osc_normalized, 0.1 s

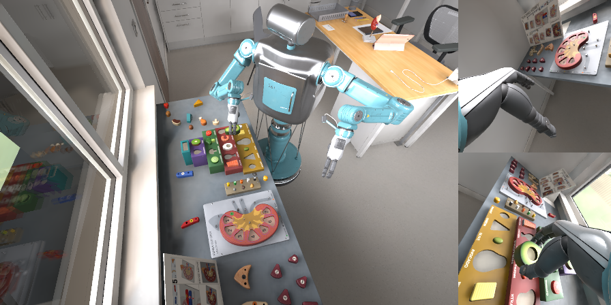R 436 -94 142, 0 0 -100, 93 38 0, 53, tips 15 11 124, 24 78 125, 6 80 126. L 459 406 243, 0 0 -100, -96 -26 0, 96, tips 15 12 123, 21 -106 124, 4 -106 125. Base. Camera 1118 420 1032, -47 -39 -79, -60 80 -4

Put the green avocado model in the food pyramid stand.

[-0.072, 0.075, -0.097, 0.010, 0.000, -0.022, 0.20, 0.000, 0.000, 0.000, 0.000, 0.000, 0.000, 0.000, 0.000, 0.000, 0.000, 0.000, 0.000, 0.000, 0.000, 0.000, -1.00, 0.000, 0.000, 0.000, 0.000, 0.000, 0.000, 0.000, 0.000, 0.000, 0.000, 0.000, 0.000]
